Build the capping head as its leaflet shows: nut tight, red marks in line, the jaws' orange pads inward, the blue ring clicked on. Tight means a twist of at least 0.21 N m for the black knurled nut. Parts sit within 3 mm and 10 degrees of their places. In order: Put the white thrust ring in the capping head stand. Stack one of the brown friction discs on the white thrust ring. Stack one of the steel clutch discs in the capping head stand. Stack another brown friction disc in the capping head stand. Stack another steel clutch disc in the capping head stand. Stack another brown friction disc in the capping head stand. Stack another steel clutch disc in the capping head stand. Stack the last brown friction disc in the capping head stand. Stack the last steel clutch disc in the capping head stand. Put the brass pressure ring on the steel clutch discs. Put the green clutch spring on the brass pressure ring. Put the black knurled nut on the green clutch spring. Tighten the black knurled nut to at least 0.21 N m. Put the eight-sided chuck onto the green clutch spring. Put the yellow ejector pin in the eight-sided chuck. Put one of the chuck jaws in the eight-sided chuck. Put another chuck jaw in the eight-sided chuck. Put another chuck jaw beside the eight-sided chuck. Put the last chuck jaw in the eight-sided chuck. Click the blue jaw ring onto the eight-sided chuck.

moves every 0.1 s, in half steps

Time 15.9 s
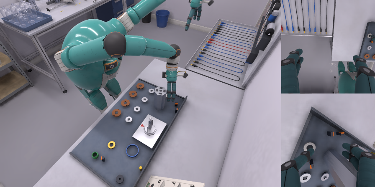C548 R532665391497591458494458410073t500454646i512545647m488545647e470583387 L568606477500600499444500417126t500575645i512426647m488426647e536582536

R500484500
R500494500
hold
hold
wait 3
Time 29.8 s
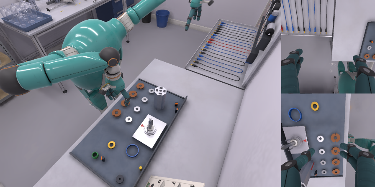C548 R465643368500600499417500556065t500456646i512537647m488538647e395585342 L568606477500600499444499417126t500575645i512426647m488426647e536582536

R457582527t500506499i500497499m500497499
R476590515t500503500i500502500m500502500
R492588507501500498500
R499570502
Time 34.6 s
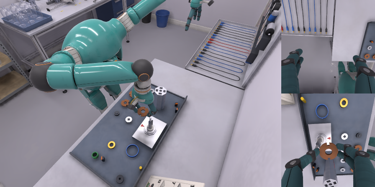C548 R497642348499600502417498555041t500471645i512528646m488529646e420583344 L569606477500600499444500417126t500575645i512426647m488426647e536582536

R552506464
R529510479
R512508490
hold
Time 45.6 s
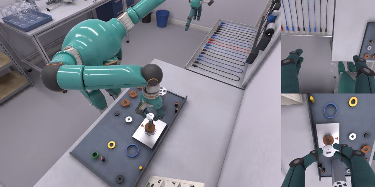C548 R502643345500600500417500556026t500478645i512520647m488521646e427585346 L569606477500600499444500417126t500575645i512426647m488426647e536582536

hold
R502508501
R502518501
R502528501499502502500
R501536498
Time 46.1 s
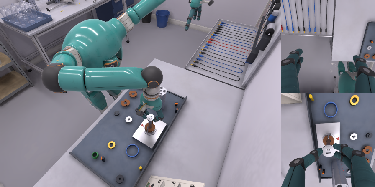C548 R502647345500600500417500556026t500478645i512520647m488521646e428586345 L569606477500600499444500417126t500575645i512426647m488426647e536582536

R501534498499502502500
R500528500
R499530502500502500500
R500534500500502500500
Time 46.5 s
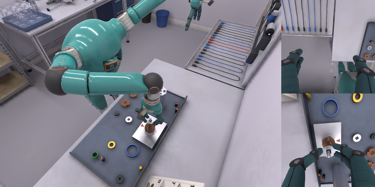C548 R502654345499600500418499558025t500478645i512520647m488522646e428588344 L569606477500600499444500417126t500575645i512426647m488426647e536582536

R500540500499502502500
R502544501499504502500
R502536501
R500522500
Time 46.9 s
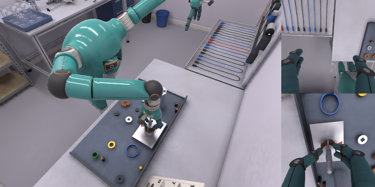C548 R502662345498600499419499559025t500478645i512520647m488522646e430592344 L569606477500600499444500417126t500575645i512426647m488426647e536582536

R500510500
hold
hold
Rt500510497i500493498m500491498
Rt500503499i500497499m500497499
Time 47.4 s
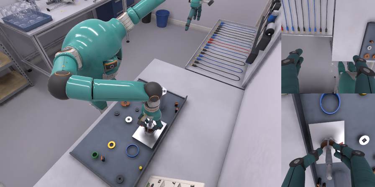C548 R502664345498600499419499559025t500478645i512520647m488522646e430592343 L568606477500600499444500417126t500575645i512426647m488426647e536582536

Rt500499500i500501500m500501500
Rt500498500i500502500m500502500
Rt500497500i500503500m500503500
Rt500496500i500504500m500504500
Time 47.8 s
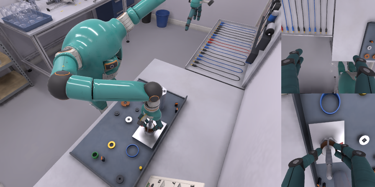C548 R502664345498600499419499559031t500476646i512522647m488524647e430592343 L569606477500600499444500417126t500575645i512426647m488426647e536582536

Rt500495500i500506500m500505500
Rt500497500m500503500
Rm500501500
hold
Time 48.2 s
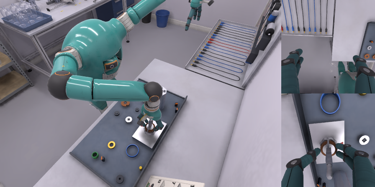C548 R502663345498600499419499559040t500471646i512528647m488528647e430592343 L569606477500600499444500417126t500575645i512426647m488426647e536582536

hold
hold
R500488500t500492500i500508500m500508500
R501470503500498500500t500489500i500510500m500510500
R499444511500496500500t500491500e496470512
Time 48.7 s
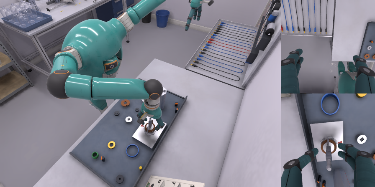C548 R503659345498600499419499558054t500464646i512535647m488535647e429591344 L569606477500600499444500417126t500575645i512426647m488426647e536582536

R497426523500494500500
R493422548500492500500
R488434570500490500500
R487456590500488500500
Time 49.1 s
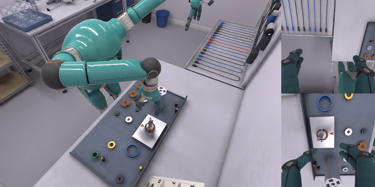C548 R501644357499600499415500553059t500461646i512538647m488538647e427583347 L569606477500600499444500417126t500575645i512426647m488426647e536582536

R486478601500488500500
R486492605502488501500
R485498607502486501500
R486500605503486499500e518476523
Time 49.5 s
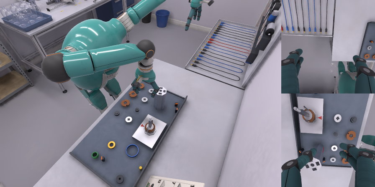C548 R497642380499600499410499544059t500461646i512538647m488538647e429579350 L569606477500600499444500417126t500575645i512426647m488426647e536582536

R486500605503486499500
R486502605500486500500
R485506607500488500500
R485518603503488499500
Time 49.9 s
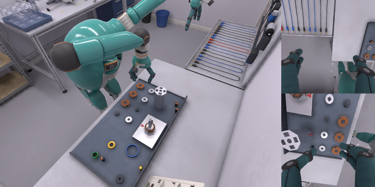C548 R494643403499600498406500535059t500461646i512538647m488538647e436574356 L569606477500600499444500417126t500575645i512426647m488426647e536582536

R486532596503488499500
R489556582502488501500
R491576565503488499500e551512529
R494586542503490499500
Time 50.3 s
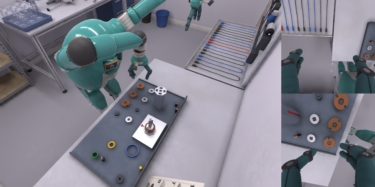C548 R492657420500600499404500527059t500461646i512538647m488538647e446574363 L569606478500600499444500417126t500575645i512426647m488426647e536582536

R497584523503492499500
R499564511
R499540502500498500500
R500516500
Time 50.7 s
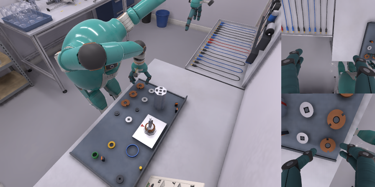C548 R491669422500600500403500524059t500461646i512538647m488538647e453580365 L569606477500600499444500417126t500575645i512426647m488426647e536582536

hold
R498500499
hold
R501500498
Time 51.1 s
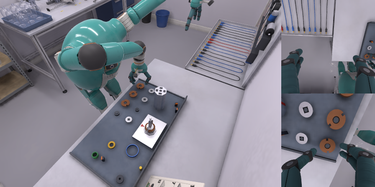C548 R491669422500600500403500524059t500461646i512538647m488538647e453580365 L569606477500600499444500417126t500575645i512426647m488426647e536582536

hold
hold
hold
R501506498
R502512496
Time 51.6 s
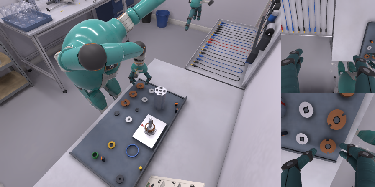C548 R491670421500600500403500524059t500461646i512538647m488538647e453580365 L569606477500600499444500417126t500575645i512426647m488426647e536582536

R502522496
R504528497
R501526498
R500516500
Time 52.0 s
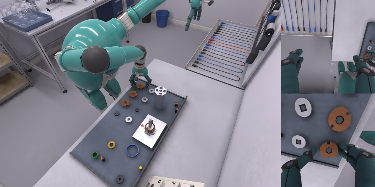C548 R492675421500600500403500524059t500461646i512538647m488538647e455583364 L569606477500600499444500417126t500575645i512426647m488426647e536582536

R500508500
hold
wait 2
Rt500509500i500491500m500491500
Rt500512500i500488500m500488500
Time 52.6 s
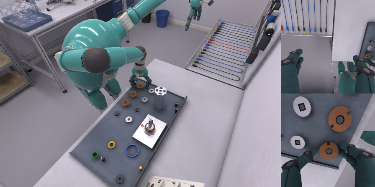C548 R492675421500600500403500524057t500463646i512536647m488536647e455584364 L569606477500600499444500417126t500575645i512426647m488426647e536582536

Rt500502500i500498500m500498500
Rt500507499i500494499m500494499
Rt500513496i500491497m500490497
Rt500518495i500486497m500486497
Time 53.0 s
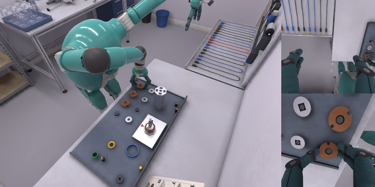C548 R492675421500600500403500524042t500470645i512529646m488530646e455584364 L569606477500600499444500417126t500575645i512426647m488426647e536582536

Ri500487497
Rt500516495i500487497m500486497
Rm500487497
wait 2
R500486500
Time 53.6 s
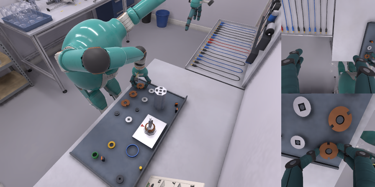C548 R492675421500600500403500524041t500471645i512529646m488529646e455584364 L569606477500600499444500417126t500575645i512426647m488426647e536582536

R500470500
R500442496500502500500e474468498
R501418489500504500500e462460496
R504406475500508500500e452462488
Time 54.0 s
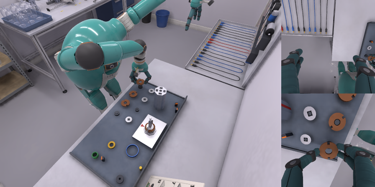C548 R492663420500600500403500525041t500471645i512529646m488529646e450578364 L569606477500600499444500417126t500575645i512426647m488426647e536582536

R504406457500510500500e447470481
R508416437500512500500
R510436420500512500500
R513458405499512502500
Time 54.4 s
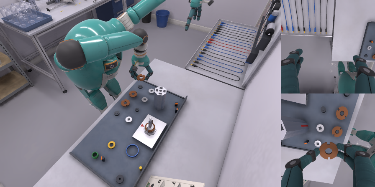C548 R494646407501600500406500533041t500471645i512529646m488529646e438574358 L568606477500600499444499417126t500575645i512426647m488426647e536582536

R514474395499514502500
R514490390500514500500
R514498390498514499500
R515500393497514501500e474514480
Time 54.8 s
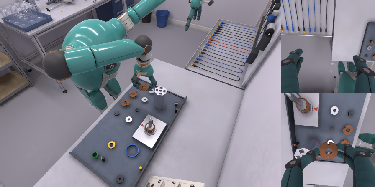C548 R497642383500600501410500543041t500471645i512529646m488529646e429578350 L569606477500600499444500417126t500575645i512426647m488426647e536582536

R515500393499514502500e481512485
R516500391498512499500
R514502390498512499500
R512500398498510499500
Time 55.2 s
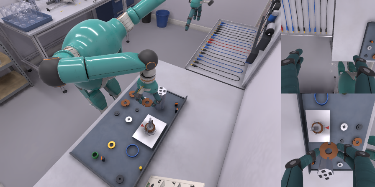C548 R500642360500600500414500552041t500471645i512529646m488529646e426582347 L569606477500600499444500417126t500575645i512426647m488426647e536582536

R513500410498508499500
R509504439498506499500
R504510466
R503508486
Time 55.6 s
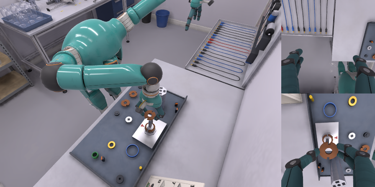C548 R502643345500600500417500555041t500471645i512529646m488529646e427585346 L569606477500600499444500417126t500575645i512426647m488426647e536582536

hold
hold
hold
hold
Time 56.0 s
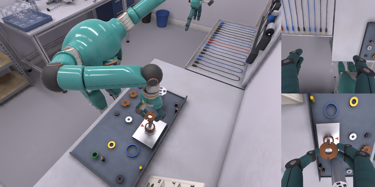C548 R502644345500600500417500555041t500471645i512529646m488529646e427585346 L569606477500600499444500417126t500575645i512426647m488426647e536582536

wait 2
R500506500
R502516501
R502528501501496503500
R502536501501494503500
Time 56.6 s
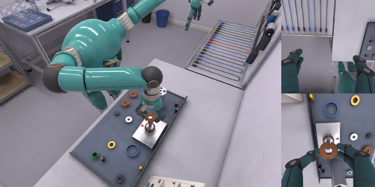C548 R502647345500600500416500554041t500471645i512529646m488529646e428586345 L568606477500600499444500417126t500575645i512426647m488426647e536582536

R501534498
R500528500500496500500
R500526500500494500500
R500528500502494501500e504504500
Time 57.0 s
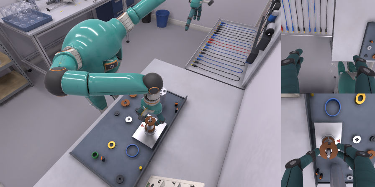C548 R503654345499600500414499551041t500471645i512529646m488529646e428589344 L568606477500600499444500417126t500575645i512426647m488426647e536582536

R500528500501496503500
R500526500499496502500
R500532500500494500500
R500534500500494500500
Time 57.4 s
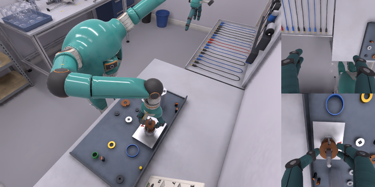C548 R503660345498600501412498548041t500471645i512529646m488529646e430591344 L569606478500600499444500417126t500575645i512426647m488426647e536582536

R500528500
R500520500500498500500
R500510500
hold
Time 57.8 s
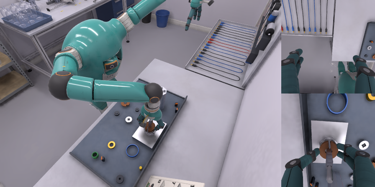C548 R503665345498600500411498546041t500471645i512529646m488529646e430593343 L569606477500600499444500417126t500575645i512426647m488426647e536582536

hold
Rt500512497i500490498m500490498
Rt500504499i500497499m500497499
Rt500499500i500501500m500501500
Rt500498500i500502500m500502500
Rt500497500i500503500m500503500
Rt500496500i500504500m500504500
Rt500495500i500504500m500505500
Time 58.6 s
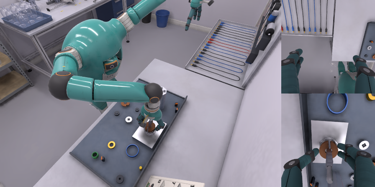C548 R503665345498600501411498546048t500467645i512532646m488532646e430593343 L569606477500600499444500417126t500575645i512426647m488426647e536582536

Rm500503500
hold
hold
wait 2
R500488500t500504500i500495500m500495500
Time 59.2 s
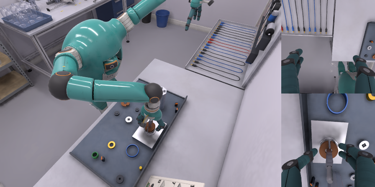C548 R503665345498600501411498546054t500464645i512535646m488535646e430593343 L569606477500600499444500417126t500575645i512426647m488426647e536582536

R500472500500498500500
R500444500500492500500t500505500
R498422499500488500500t500501500i500499500m500499500
R497408501500484500500t500506499i500495499m500495499
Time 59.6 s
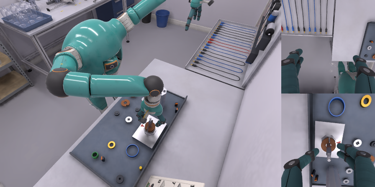C548 R503653345498600500409498541046t500468645i512530646m488531646e429589344 L569606477500600499444500417126t500575645i512426647m488426647e536582536

R489408508500480500500t500501500i500499500m500499500
R459434526500476500500t500507499i500495499m500495499e462468503
R428472543500474500500t500499501i500501501m500501501
R411494553500476500500t500499501
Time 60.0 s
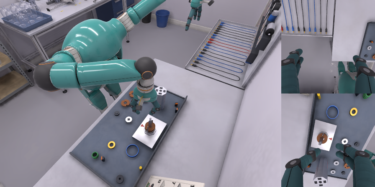C548 R494640350498600500403499525038t500472645i512527646m488527646e420583345 L569606478500600499444499417126t500575645i512426647m488426647e536582536

R411502553500476500500
R423520548500474500500
R439542538500474500500
R466572523502476501500e472520490
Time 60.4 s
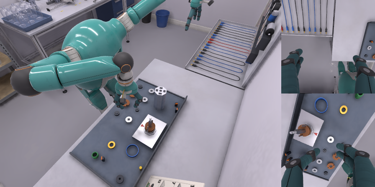C548 R477644360500600499400500506042t500470646i512529647m488529647e405586342 L568606478500600499444499417126t500575645i512426647m488426647e536582536

R487594507503478499500e494522490
R497600501502482501500
R500586500500486500500
R502564501501490498500
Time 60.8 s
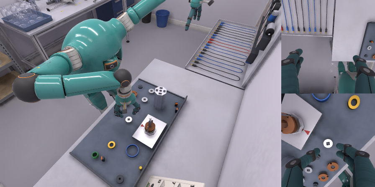C548 R476664361499600500400499492042t500470646i512529647m488529647e406591339 L569606477500600499444500417126t500575645i512426647m488426647e536582536

R500538500501494498500
R500518500
hold
hold
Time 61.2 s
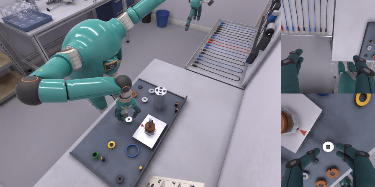C548 R476669361500600500401500490042t500470646i512529647m488529647e407593339 L569606477500600499444500417126t500575645i512426647m488426647e536582536

hold
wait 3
R500504500
R500512500500498500500
R500522500
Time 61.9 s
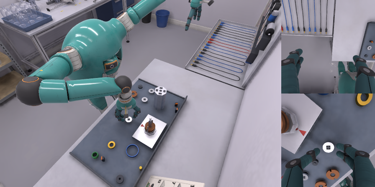C548 R476671361500600500401500489042t500470646i512529647m488529647e407593338 L569606477500600499444500417126t500575645i512426647m488426647e536582536

R500526500
R500522500
R502514501
R500506500
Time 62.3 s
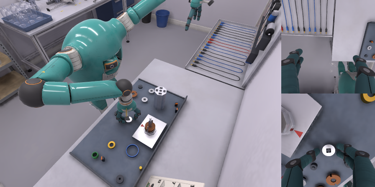C548 R476675361500600500401500489042t500470646i512529647m488529647e408595338 L569606477500600499444500417126t500575645i512426647m488426647e536582536

hold
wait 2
Rt500509500i500491500m500491500
Rt500502500i500498500m500498500
Rt500506499i500495499m500495499
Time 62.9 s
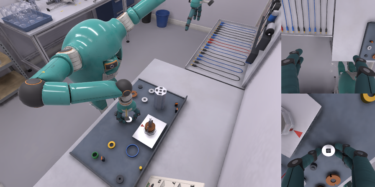C548 R476675361500600500401500489033t500475646i512525647m488525647e408595338 L569606477500600499444500417126t500575645i512426647m488426647e536582536

Rt500506500i500494500m500494500
Rt500505500i500495500m500495500
Rt500499500i500495500m500501500
R500502500t500504498i500497498m500497498
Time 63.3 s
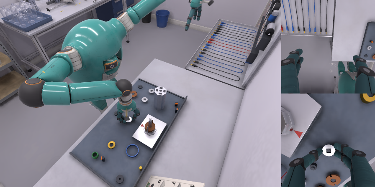C548 R476675361500600500401500489029t500477646i512522647m488523647e408595338 L568606477500600499444500417126t500575645i512426647m488426647e536582536

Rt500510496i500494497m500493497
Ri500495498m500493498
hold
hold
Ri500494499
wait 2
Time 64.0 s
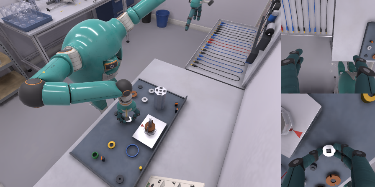C548 R476675361500600500401500489027t500478645i512521646m488522646e408595338 L569606477500600499444500417126t500575645i512426647m488426647e536582536

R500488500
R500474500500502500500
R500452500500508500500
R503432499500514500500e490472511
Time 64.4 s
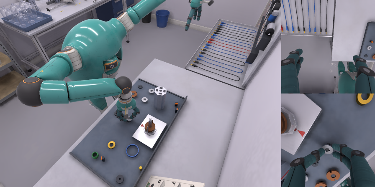C548 R476669361500600500400500491016t500485643i512517646m488518645e407593338 L569606477500600499444500417126t500575645i512426647m488426647e536582536

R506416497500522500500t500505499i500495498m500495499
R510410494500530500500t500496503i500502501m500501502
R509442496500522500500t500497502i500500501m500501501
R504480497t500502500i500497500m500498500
